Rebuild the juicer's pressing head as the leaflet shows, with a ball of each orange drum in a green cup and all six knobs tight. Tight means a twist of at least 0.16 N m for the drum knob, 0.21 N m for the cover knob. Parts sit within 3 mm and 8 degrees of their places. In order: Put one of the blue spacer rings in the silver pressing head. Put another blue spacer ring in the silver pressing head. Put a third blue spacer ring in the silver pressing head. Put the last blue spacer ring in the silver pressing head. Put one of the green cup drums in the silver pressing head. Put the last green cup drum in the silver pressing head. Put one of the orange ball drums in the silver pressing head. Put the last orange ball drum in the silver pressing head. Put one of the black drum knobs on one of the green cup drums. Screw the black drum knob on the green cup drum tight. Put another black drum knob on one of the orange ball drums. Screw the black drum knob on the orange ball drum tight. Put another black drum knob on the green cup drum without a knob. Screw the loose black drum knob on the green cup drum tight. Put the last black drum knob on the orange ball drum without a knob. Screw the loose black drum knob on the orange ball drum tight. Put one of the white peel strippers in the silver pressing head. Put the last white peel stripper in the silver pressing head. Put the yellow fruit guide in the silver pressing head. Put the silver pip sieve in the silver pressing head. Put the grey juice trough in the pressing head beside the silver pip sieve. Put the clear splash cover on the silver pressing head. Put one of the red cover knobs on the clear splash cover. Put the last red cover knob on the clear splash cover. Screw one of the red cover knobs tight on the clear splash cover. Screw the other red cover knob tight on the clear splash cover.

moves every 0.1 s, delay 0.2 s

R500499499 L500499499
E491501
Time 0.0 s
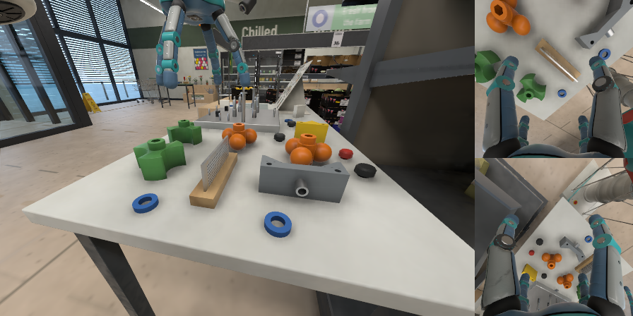C526 R564478286500600501404500528126t500427623i572500623m500572623r428500623e620458255 L485501319499600500596501473126t500573623i573500623m500427623r427500623e416469316 E516526

E468504
E436507
E403511
E377514
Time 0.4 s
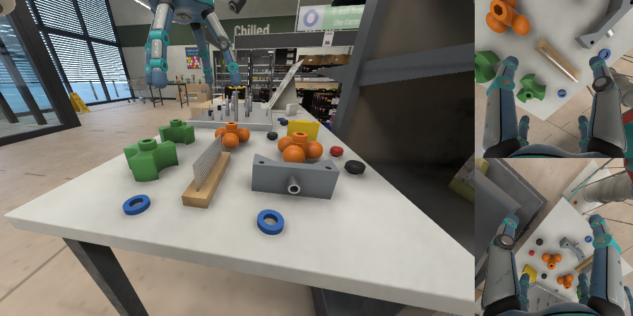C527 R560478291500600501402500521126t500427623i572500623m500572623r428500623e618458263 L478501318499600500598501479126t500573623i573500623m500427623r427500623e410469310 E512527

E363515
E362515
E375514
E401511
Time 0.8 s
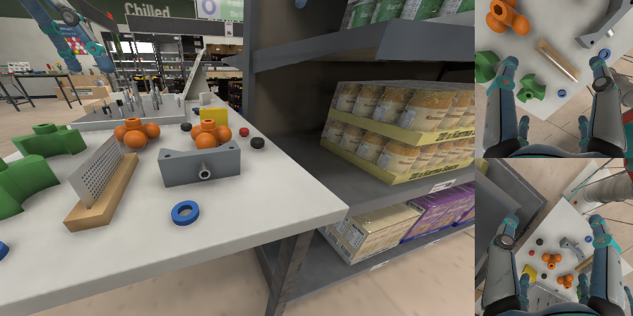C530 R521477312499600500405500470126t500427623i572500623m500572623r428500623e585457316 L436500296499600499595501530126t500573623i573500623m500427623r427500623e381468256 E483530

E437507
hold
hold
hold
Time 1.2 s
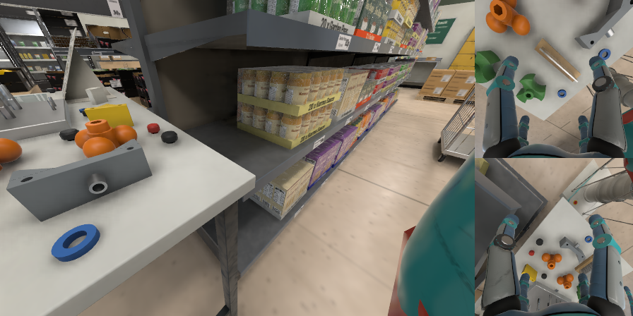C533 R485476314499600500424500435126t500427623i572500623m500572623r428500623e542456343 L414499265500600499576501565126t500573623i573500623m500427623r427500623e379467206 E459533

hold
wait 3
E510501
E529503
E557506
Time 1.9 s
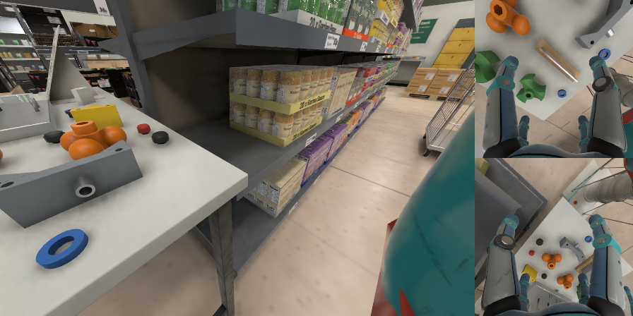C533 R483476314499600500426500433126t500427623i572500623m500572623r428500623e539456344 L413499263500600499574501567126t500573623i573500623m500427623r427500623e380467203 E458533

E587510
E615513
E638515
E655517
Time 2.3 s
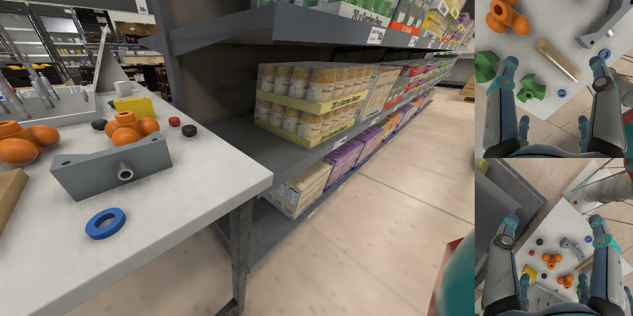C534 R500475315499600500414499449126t500427623i572500623m500572623r428500623e561455334 L422498280500600499586501552126t500573623i573500623m500427623r427500623e377466227 E469534

E665518
E668518
E663517
E652516
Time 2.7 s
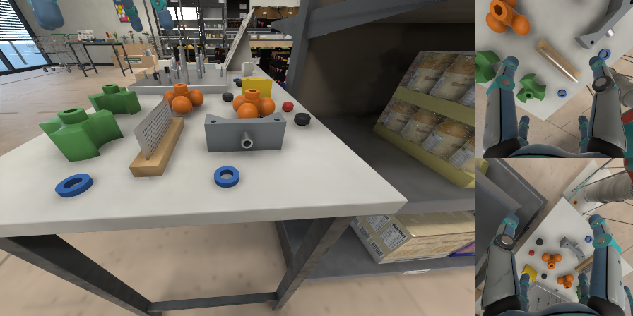C538 R552474299500600501400499509126t500427623i572500623m500572623r428500623e613454278 L467497316499600500600501492126t500573623i573500623m500427623r427500623e401465300 E505538

E633514
E609512
E580509
E548505
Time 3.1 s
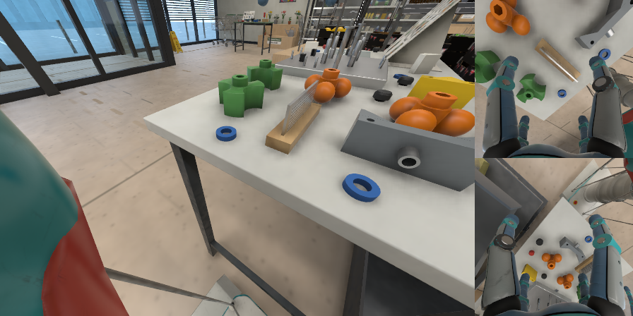C542 R585472252500600501428499569126t500427623i572500623m500572623r428500623e620452198 L529495318499600500573501431126t500573623i573500623m500427623r427500623e467463346 E544542

hold
hold
hold
hold
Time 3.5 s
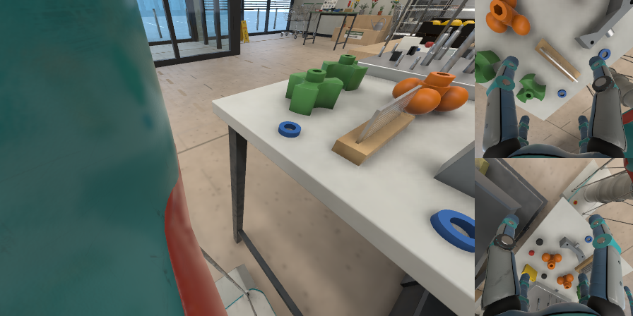C544 R588472228500600501449500586126t500427623i572500623m500572623r428500623e607451167 L553494307499600500551501414126t500573623i573500623m500427623r427500623e500463351 E559544

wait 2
E499500
E485501
E459502
E424503
E392504
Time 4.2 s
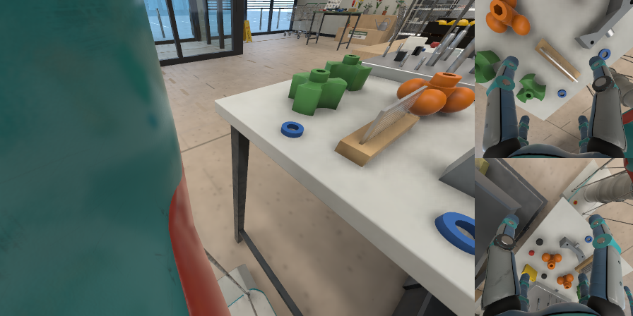C544 R588472228500600501449500586126t500427623i572500623m500572623r428500623e607451167 L552494307499600500552501414126t500573623i573500623m500427623r427500623e500463351 E559544

E369504
E360505
E364505
E383504
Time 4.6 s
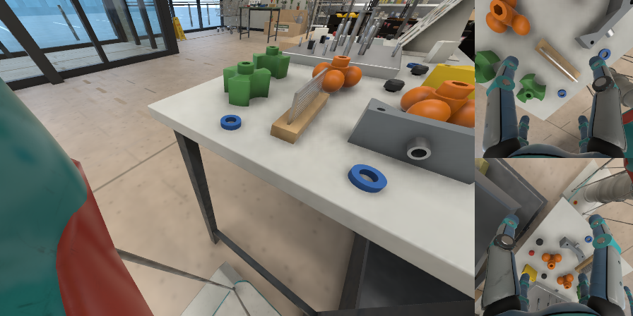C545 R582471262500600501420500560126t500427623i572500623m500572623r428500623e622451213 L519494321499600500580501441126t500573623i573500623m500427623r427500623e453462342 E537545

E414503
E450501
hold
hold
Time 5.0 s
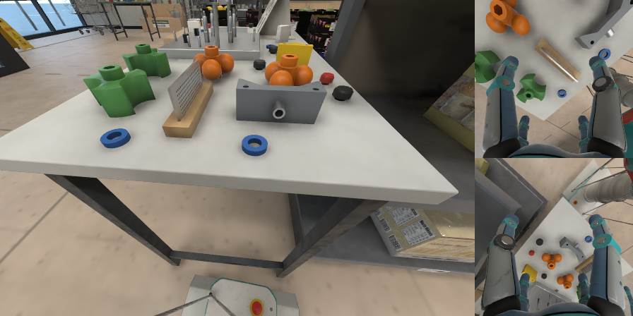C546 R554471299500600501401500511126t500427623i572500623m500572623r428500623e614451277 L470494318499600500599501489126t500573623i573500623m500427623r427500623e403462304 E507546

hold
hold
hold
hold
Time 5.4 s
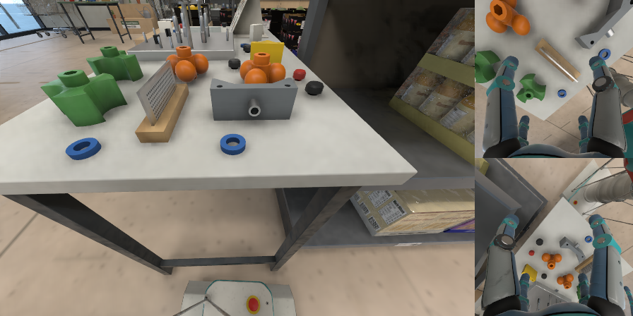C546 R548471303500600501400500503126t500427623i572500623m500572623r428500623e610451286 L462494316499600500600501497126t500573623i573500623m500427623r427500623e397462295 E502546

B498500502
B490500511
B478499526
R499497495 L499497495 B465499541
R498497496 L498497496 B453500554
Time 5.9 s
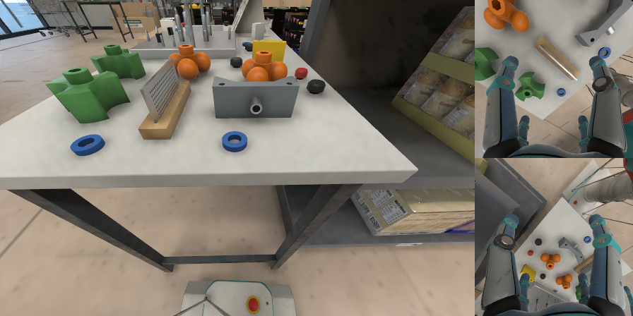C546 R548471303499600500400499503126t500427623i572500623m500572623r428500623e610450285 L462494315499600499600501497126t500573623i573500623m500427623r427500623e398462297 E502546

L499498498 B445500567
B440500577
R499499500 L499499499 B439501583
B441502586
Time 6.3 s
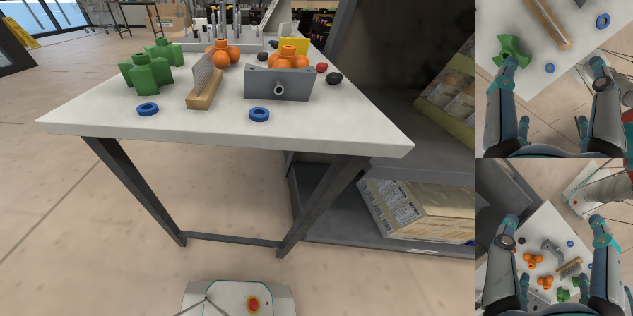C546 R547471303500600501400499503126t500427623i572500623m500572623r428500623e611451287 L462493315499600500600501497126t500573623i573500623m500427623r427500623e398462301 E502546

B447503585
B457505578
B470507565
L501500503 B483507550
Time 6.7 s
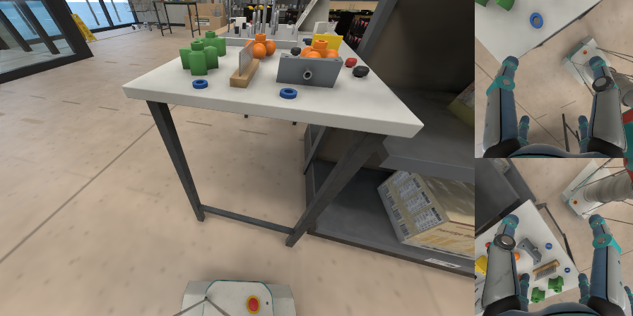C546 R547471303500600501400500503126t500427623i572500623m500572623r428500623e611451287 L462493315499600500600501497126t500573623i573500623m500427623r427500623e398462300 E502546

R501499502 B495508538
R501499501 B502508529
L501499501 B505509524
B508510526
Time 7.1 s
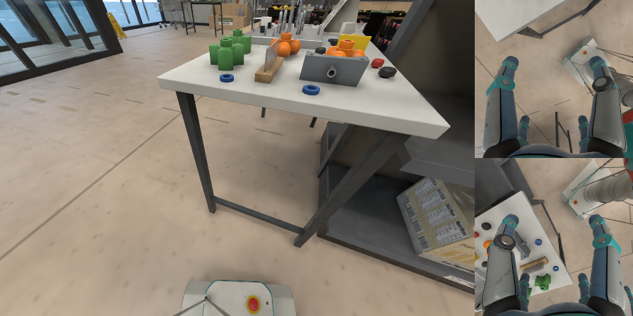C546 R547471304500600501400500503126t500427623i572500623m500572623r428500623e610451285 L462494315499600500600501497126t500573623i573500623m500427623r427500623e397462297 E502546

B510511530
B512513534
L500499501 B514514541
B516516545
